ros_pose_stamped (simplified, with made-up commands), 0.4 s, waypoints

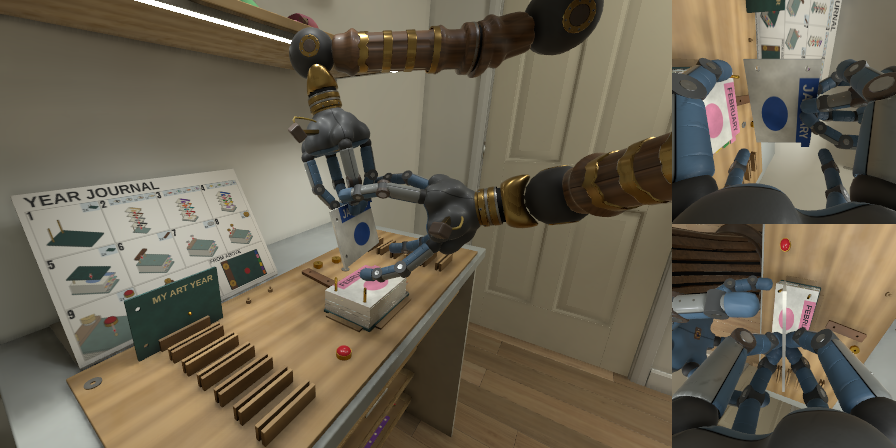R 579 33 1023, -29 -4 -96, 77 -61 -21, 5, tips 0 -13 178, 13 0 177, 1 12 178, -12 -1 178. L 530 23 993, 95 14 -29, 11 73 68, 178, tips 0 99 179, 98 0 179, 0 -99 179, -99 0 179. Base. Camera 249 504 1168, 59 -75 -30, -79 -61 -1
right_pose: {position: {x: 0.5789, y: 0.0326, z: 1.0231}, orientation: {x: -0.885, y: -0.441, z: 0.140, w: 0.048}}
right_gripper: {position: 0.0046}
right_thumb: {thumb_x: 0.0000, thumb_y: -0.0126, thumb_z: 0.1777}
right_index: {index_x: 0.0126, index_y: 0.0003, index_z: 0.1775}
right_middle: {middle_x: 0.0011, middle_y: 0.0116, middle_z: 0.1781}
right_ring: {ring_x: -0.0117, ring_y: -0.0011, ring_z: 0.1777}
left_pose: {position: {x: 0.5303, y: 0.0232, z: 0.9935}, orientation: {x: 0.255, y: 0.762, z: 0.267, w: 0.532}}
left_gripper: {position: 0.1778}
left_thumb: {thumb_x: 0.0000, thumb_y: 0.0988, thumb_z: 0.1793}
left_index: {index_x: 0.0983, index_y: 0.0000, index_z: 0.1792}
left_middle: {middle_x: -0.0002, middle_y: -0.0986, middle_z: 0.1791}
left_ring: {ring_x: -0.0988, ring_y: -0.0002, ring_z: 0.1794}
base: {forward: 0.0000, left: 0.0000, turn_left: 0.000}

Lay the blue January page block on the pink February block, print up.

right_gripper: {position: 0.0000}
right_thumb: {thumb_x: 0.0000, thumb_y: 0.0000, thumb_z: 0.1700}
right_index: {index_x: -0.0044, index_y: -0.0047, index_z: 0.1665}
right_middle: {middle_x: -0.0029, middle_y: -0.0074, middle_z: 0.1662}
right_ring: {ring_x: 0.0063, ring_y: 0.0039, ring_z: 0.1667}
left_pose: {position: {x: 0.5406, y: 0.0262, z: 0.9875}, orientation: {x: 0.255, y: 0.763, z: 0.266, w: 0.531}}
left_gripper: {position: 0.1690}
left_thumb: {thumb_x: 0.0000, thumb_y: 0.0939, thumb_z: 0.1793}
left_index: {index_x: 0.0943, index_y: 0.0000, index_z: 0.1792}
left_middle: {middle_x: -0.0002, middle_y: -0.0946, middle_z: 0.1791}
left_ring: {ring_x: -0.0958, ring_y: -0.0002, ring_z: 0.1794}
base: {forward: -0.0001, left: -0.0002, turn_left: 0.000}
